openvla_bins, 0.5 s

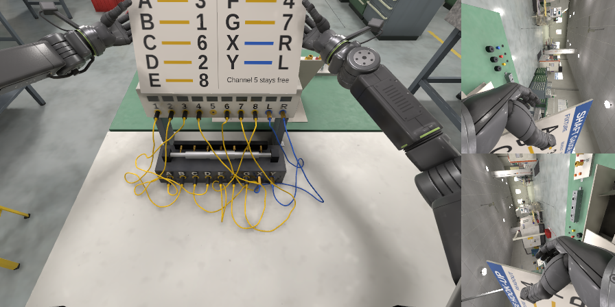R 169 -350 517, -69 -67 -27, 0 -38 92, 57, tips 13 3 104, 17 70 105, 3 75 105, -10 77 102, -22 69 92. L -232 -352 519, 83 -52 -22, 0 38 -92, 59, tips 12 -2 104, 18 -71 105, 4 -76 105, -10 -78 102, -23 -79 90. Base. Head 0 53. Camera 671, 0 -60 -80

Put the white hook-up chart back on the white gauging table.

127 126 127 128 128 128 126 128 133 128 128 123 128 128 121 128 128 122 128 128 121 128 130 127 128 128 128 128 131 128 123 128 128 134 128 128 134 128 128 134 128 128 134 129 128 128 128 128 128
